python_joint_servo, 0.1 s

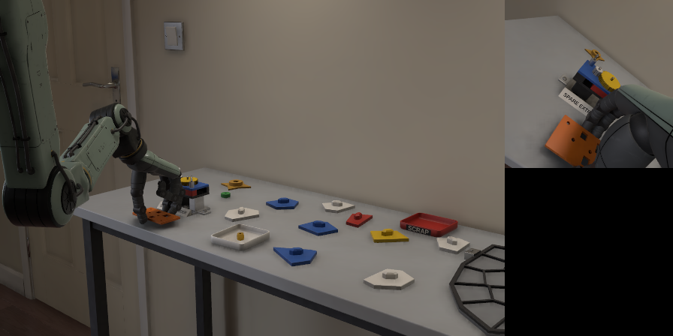R joints -35 3 104 -21 -76 35, 524 246 23, 0 0 -100, 100 0 0, 53, tips 20 20 149, 31 92 150, 8 92 150, -14 52 68. Torso joints 680. Camera -401 -961 499, 70 68 -24, 69 -72 -1
arm.servo_j([-0.613, 0.045, 1.821, -0.362, -1.331, 0.603])
arm.gripper.move(0.053)
arm.move_thumb(0.020, 0.020, 0.149)
arm.move_index(0.031, 0.092, 0.150)
arm.move_middle(0.008, 0.092, 0.150)
arm.move_ring(-0.014, 0.052, 0.068)
torso.move(0.680)

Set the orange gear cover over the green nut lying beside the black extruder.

arm.gripper.move(0.054)
arm.move_thumb(0.020, 0.019, 0.149)
